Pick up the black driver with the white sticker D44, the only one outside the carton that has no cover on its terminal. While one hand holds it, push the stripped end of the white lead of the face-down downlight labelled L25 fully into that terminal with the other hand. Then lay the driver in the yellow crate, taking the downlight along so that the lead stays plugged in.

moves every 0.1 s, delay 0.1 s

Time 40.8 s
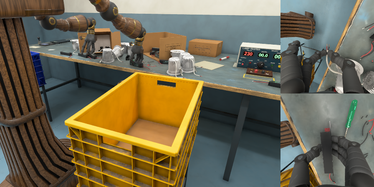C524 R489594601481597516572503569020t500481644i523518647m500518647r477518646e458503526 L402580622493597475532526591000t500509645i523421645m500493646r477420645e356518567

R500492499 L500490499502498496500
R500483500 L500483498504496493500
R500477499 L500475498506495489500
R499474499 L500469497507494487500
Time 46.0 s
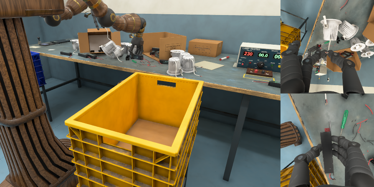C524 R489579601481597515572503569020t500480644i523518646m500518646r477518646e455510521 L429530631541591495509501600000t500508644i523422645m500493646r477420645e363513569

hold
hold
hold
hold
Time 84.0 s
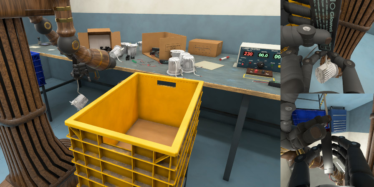C524 R396589550403519516483499401020t500480644i523518646m500518647r477518646e416536475 L393605552504536407400501496000t500508644i523422645m500493647r477420645e350524560

hold
hold
hold
hold
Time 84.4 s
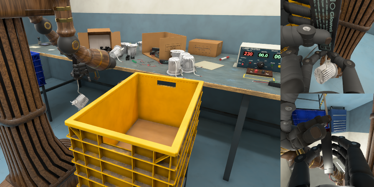C524 R396589550403519516483499401020t500480644i523518646m500518647r477518646e416536475 L393605552504536407400501496000t500508644i523422645m500493647r477420645e350524560

hold
hold
hold
Rt500529485m500482493
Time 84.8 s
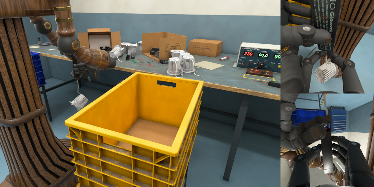C524 R396589550403519516483499401020t500480644i523518646m500518647r477518646e416536475 L393605552504536407400501496000t500508644i523422645m500493647r477420645e350524560

hold
hold
hold
hold
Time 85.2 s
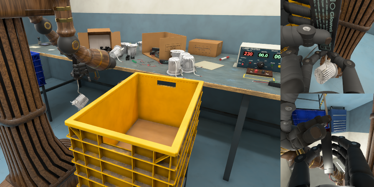C524 R396589550403519516483499401020t500480644i523518646m500518646r477518646e416536475 L393605552504536407400501496000t500508644i523422645m500493647r477420645e350524560

hold
hold
hold
hold
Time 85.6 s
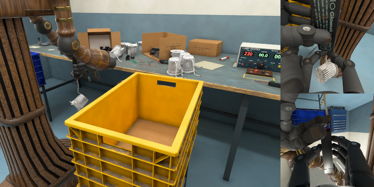C524 R396589550403519516483499401020t500480644i523518646m500518646r477518646e416536475 L393605552504536407400501496000t500508644i523422645m500493647r477420645e350524559

R499505498
R499507498
R499507498
R499506500
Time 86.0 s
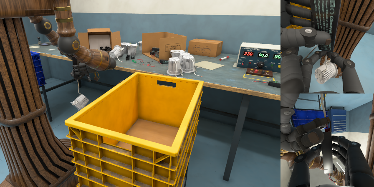C524 R396590550403519516483499401020t500481644i523518646m500518646r477518646e417536475 L393605552504536407400501496000t500507644i523422645m500492647r477420645e350524560

hold
Rt500530484m500483493r500485494
hold
hold
